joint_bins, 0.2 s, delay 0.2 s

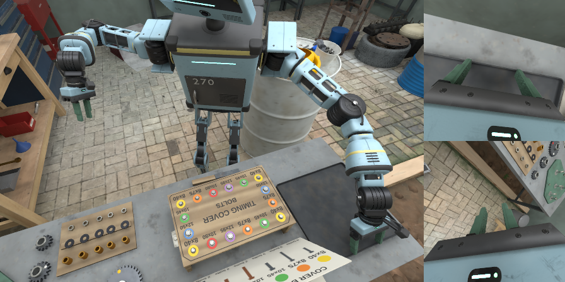R joints 100 110 -73 129 89 -71 120, 344 -498 267, 43 0 -90, 89 -16 42, 33. L joints 84 52 -82 47 -107 46 28, 623 596 25, 42 21 -88, 44 -90 -1, 96. Torso joints 464. Base. Camera 884 102 838, -63 -10 -77, -13 99 -2

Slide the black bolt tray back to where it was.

128 129 128 128 128 128 127 76 133 136 123 143 125 132 137 224 128 128 128 128
